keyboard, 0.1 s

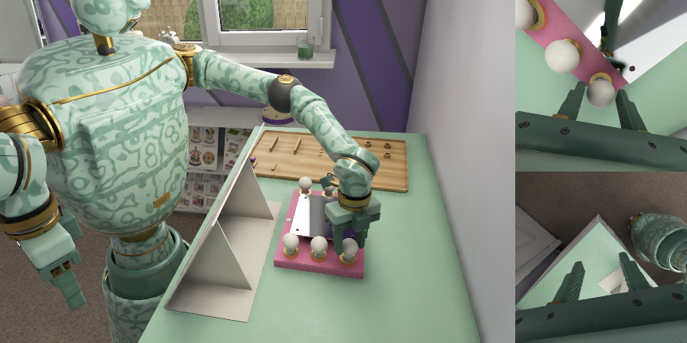R -305 418 370, 0 100 0, -72 0 69, 53. L 169 623 638, -1 100 -2, 95 1 32, 47. Base. Camera 700, -4 54 84, 100 7 0

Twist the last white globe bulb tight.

L> q1 x12
